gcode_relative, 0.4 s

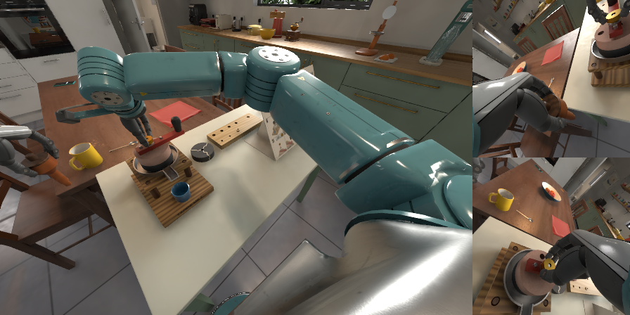R 613 -43 202, -1 0 -100, 97 -24 -1, 24, tips 15 28 124, 21 66 125, 4 68 125. L 681 197 193, 0 0 -100, -82 57 0, 46, tips 15 -14 124, 21 -74 125, 4 -76 125. Base. Camera 163 -47 493, 57 -41 -71, -59 -81 0

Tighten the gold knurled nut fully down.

T1 G91 G1 X1.2 Y-0.8 Z-0.1 A-0.3 B-0.2 C-40.3 S8.0
T1 M100 (thumb) -0.5 -0.7 0.2
T1 M100 (index) 0.0 -0.9 0.1
T2 G91 G1 X0.0 Y0.0 Z0.0 A0.0 B0.0 C0.0 S30.9
